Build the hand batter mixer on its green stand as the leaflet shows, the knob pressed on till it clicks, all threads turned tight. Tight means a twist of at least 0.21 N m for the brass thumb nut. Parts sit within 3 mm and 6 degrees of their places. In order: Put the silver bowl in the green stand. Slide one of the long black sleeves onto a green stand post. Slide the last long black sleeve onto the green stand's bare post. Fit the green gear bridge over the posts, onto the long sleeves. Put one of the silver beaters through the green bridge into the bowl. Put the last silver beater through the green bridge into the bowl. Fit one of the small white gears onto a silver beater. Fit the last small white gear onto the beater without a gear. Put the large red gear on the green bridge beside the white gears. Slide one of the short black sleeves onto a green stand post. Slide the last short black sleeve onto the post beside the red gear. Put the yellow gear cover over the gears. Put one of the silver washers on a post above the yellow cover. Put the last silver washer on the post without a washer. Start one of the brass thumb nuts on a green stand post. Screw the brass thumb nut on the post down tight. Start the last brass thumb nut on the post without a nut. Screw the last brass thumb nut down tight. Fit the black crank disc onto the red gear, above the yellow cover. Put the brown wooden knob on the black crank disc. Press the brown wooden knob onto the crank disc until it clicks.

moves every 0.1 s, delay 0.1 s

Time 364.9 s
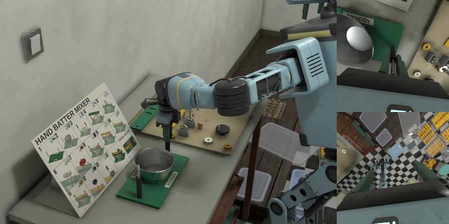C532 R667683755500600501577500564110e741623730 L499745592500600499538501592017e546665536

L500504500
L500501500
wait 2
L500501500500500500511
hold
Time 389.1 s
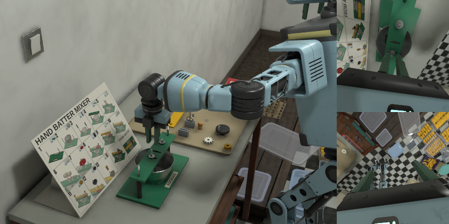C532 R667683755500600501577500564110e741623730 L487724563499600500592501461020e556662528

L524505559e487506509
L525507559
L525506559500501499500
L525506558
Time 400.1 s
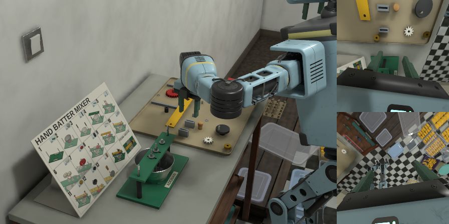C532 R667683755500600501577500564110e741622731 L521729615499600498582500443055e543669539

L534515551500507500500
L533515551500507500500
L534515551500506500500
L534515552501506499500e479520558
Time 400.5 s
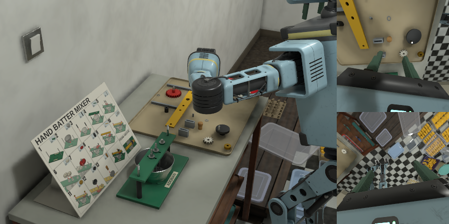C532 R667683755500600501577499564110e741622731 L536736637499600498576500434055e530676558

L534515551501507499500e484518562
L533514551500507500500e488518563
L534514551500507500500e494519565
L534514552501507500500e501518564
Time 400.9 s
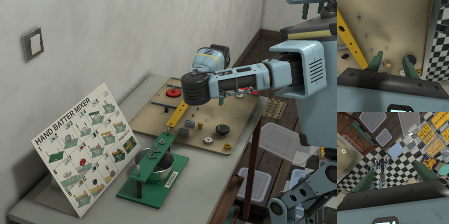C532 R667683755500600501577499564110e741623730 L551742659499600498569499427055e523685584

L534515551501507500500e506516563
L535515551500507500500
L535515551500507500500
L534513552501507500500
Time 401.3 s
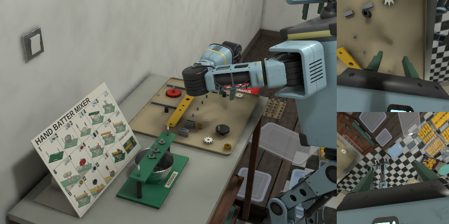C532 R667683755500600501577499564110e741623731 L566749681499600498561499421055e525692612

L533514550501507500500
L531514546501506500500
L525515536501505500500
L517515526501504500500
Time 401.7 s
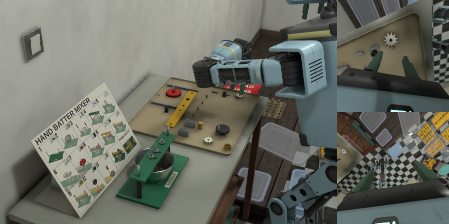C532 R667683755500600501577499564110e741623730 L579754699499600499554500416055e536697636

L508513514
L502509505
L500505500
hold
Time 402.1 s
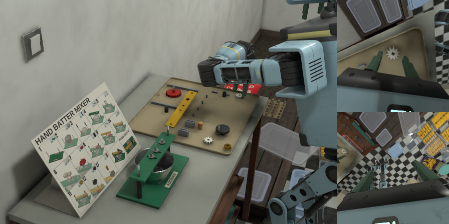C532 R667683755500600501577500564110e741623730 L584759707499600499551500414055e541700643

hold
hold
hold
L500508500
L500514501500500499500
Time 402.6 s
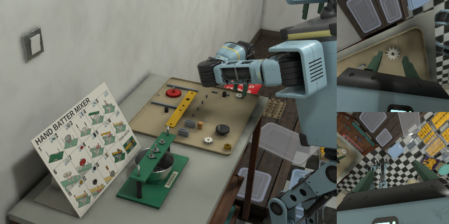C532 R667683755500600501577500564110e741623730 L584760706499600500551500414055e541700642

L501514500
L500509500
L500505500
hold
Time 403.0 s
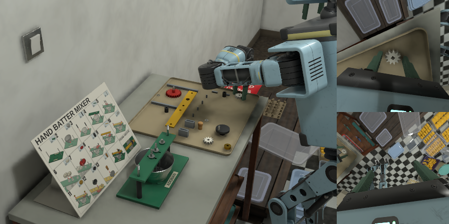C532 R667683755500600501577500564110e741623730 L584765706500600500551500414055e542703642

hold
L500500500500500500477
hold
hold
hold
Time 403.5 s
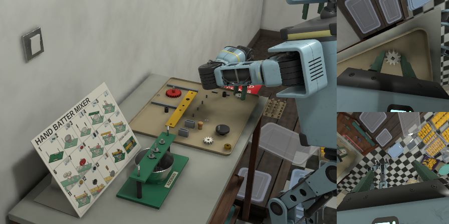C532 R667683755500600501577500564110e741623730 L584765707500600500551500414041e542703642

hold
hold
L499489499500499500490
L497477495500498500500
L488472481500496500500
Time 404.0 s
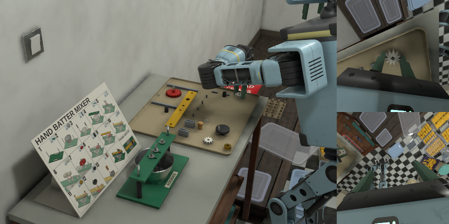C532 R667683755500600501577500564110e741623730 L584762706500600500552500414040e542702642

L478475465500493500500
L472480454500491500500
L470484451500489500500
L469487449499489500500
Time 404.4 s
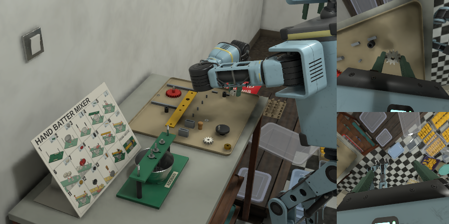C532 R667683755500600501577500564110e741623731 L574752691500600501561501421040e532697629

L469488449499489500500
L469488450499489500500e486484441
L469488449500489500500
L469487450500489500500
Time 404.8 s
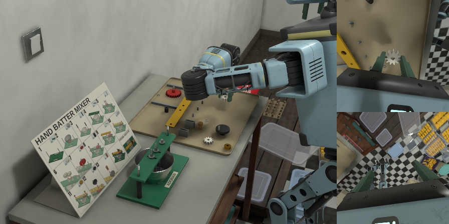C532 R667683755500600501577500564110e741623731 L560746669499600500573501432040e524692604

L470488450499489500500
L470487450499490500500
L470488449500490500500
L469487450500489500500
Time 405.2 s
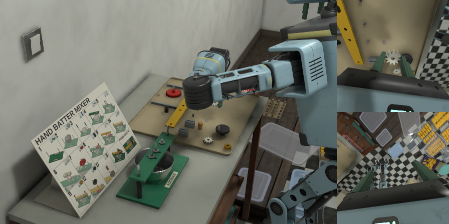C532 R667683755500600501577500564110e741622731 L547741648499600500583501444040e524684577

L469487450500489500500
L469487450500489500500
L470488450500489500500
L469487450500489500500
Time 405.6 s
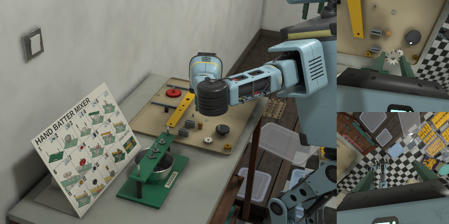C532 R667683755500600501577500564110e741622731 L533736626499600500591501459040e534674551

L469487450500489500500e532484464
L469487450500489500500e532488468
L470488450500490500500
L469488449499490500500
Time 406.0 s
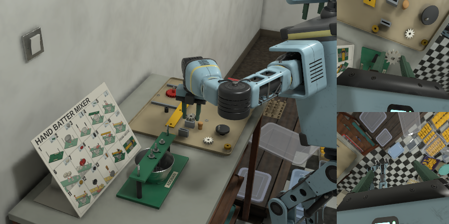C532 R667683755500600501577500564110e741623731 L519730604500600501597501474040e548667534

L469487449499489500500
L469487450500489500500e519495487
L470487451500489500500e515498490
L469488450500489501500e512497493
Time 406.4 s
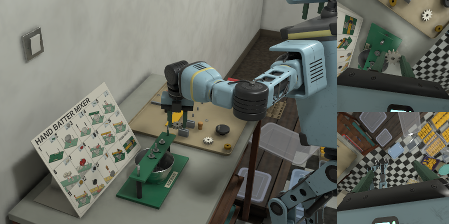C532 R667683755500600501577500564110e741623730 L508725585500600500599500488040e558663527

L470489451499490501500e507498496
L474493457499491500500e502500499
L478499465500492500500
L487509480
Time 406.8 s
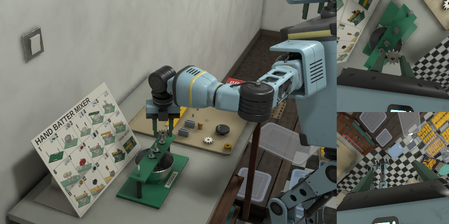C532 R667683755500600501577500564110e741623730 L494721563500600500600500504040e561662525

L495514493
L500513500499500501500
L500508501
L500504500
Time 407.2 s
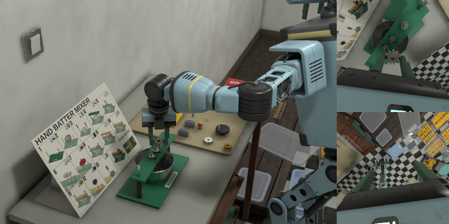C532 R667683755500600501577500564110e741623730 L491726560499600500600501507040e561662525

hold
hold
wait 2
L492502500500501499500
L484505499500503499500
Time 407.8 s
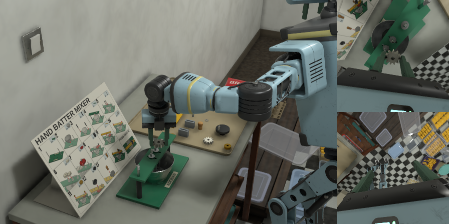C532 R667683755500600501577500564110e741623730 L491726559499600500600501507040e561662525

L484508499499503499500
L490509499499502500500
L496506499
hold
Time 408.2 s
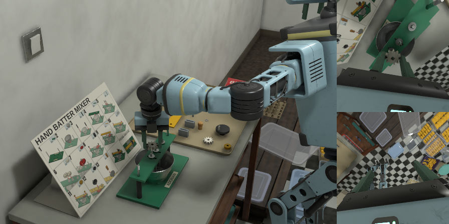C532 R667683755500600501577500564110e741623730 L486729559501600499600499503040e555664528

hold
hold
hold
L499501500
L499502500
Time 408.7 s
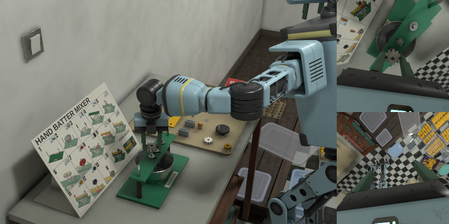C532 R667683755500600501577500564110e741623730 L485730559500600499600500503040e555664528

L499503501
L500505501
L500506500
L500505500
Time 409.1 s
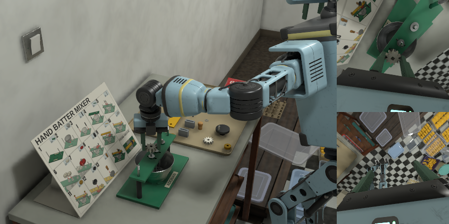C532 R667683755500600501577500564110e741623730 L485731559500600499600500503040e555664529

L500505500
L500505500
L500505500
L500505500
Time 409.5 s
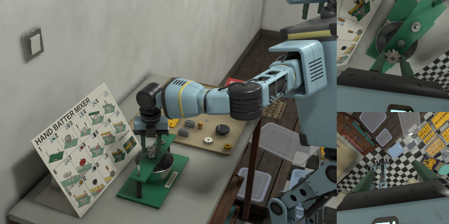C532 R667683755500600501577500564110e741623730 L485733559500600499600500503040e555664529

L500506500
L500505499
L500505499
L500505500
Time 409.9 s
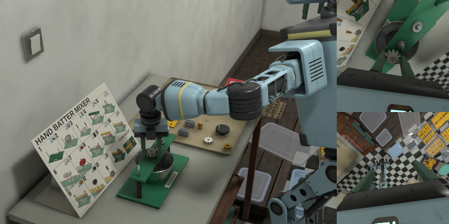C532 R667683755500600501577500564110e741623730 L485736559500600499600500503040e554664529

L500505500
L500505500
hold
hold
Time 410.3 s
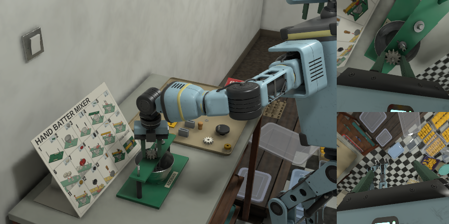C532 R667683755500600501577500564110e741623730 L485738559500600499600500503040e554664529

hold
L500501500500500499511
hold
L500500500500500500500
hold
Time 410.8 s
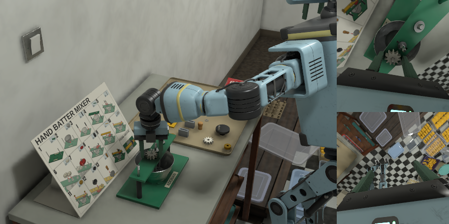C532 R667683755500600501577500564110e741623730 L485738559501600499600499503051e553665530

hold
hold
L500488500e502502498
L502476502500501500500e505501496
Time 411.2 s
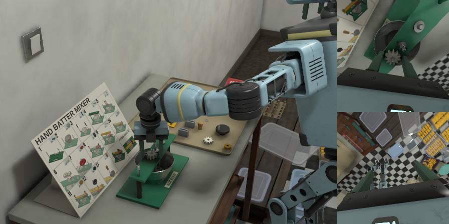C532 R667683755500600501577500564110e741623730 L485738559501600499600499503051e554664530

L512467509500504500500
L523468518500508500504
L533486527500511500500
L540508533500513500500e513497492
